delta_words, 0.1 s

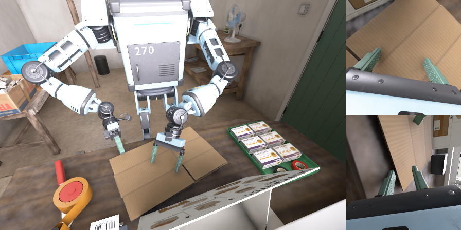R -240 554 486, 42 58 -70, 29 -82 -50, 40. L -45 557 413, -26 81 -53, -90 0 43, 101. Base. Camera 586, -1 59 81, 100 2 0

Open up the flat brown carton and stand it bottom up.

R right 4 up 7 near 10 tipaway 0 L down 9 tipaway 1 B500500500
